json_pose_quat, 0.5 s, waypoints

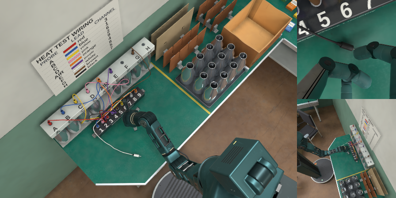R 552 -148 43, 27 -21 -94, -87 -47 -14, 30, tips 0 28 108, 18 10 136, -18 11 137. Base. Camera 204 224 1505, 21 -33 -92, -84 -54 1
{"arm": {"position": [0.552, -0.148, 0.043], "rotation": [0.019, 0.841, -0.513, 0.170], "gripper": 0.030, "thumb": [0.000, 0.028, 0.108], "index": [0.018, 0.010, 0.136], "middle": [-0.018, 0.011, 0.137]}, "base": [0.000, 0.000, 0.000]}

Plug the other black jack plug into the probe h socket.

{"arm": {"position": [0.565, -0.148, 0.025], "rotation": [0.023, 0.844, -0.518, 0.138], "gripper": 0.031, "thumb": [0.000, 0.029, 0.106], "index": [0.018, 0.011, 0.137]}}
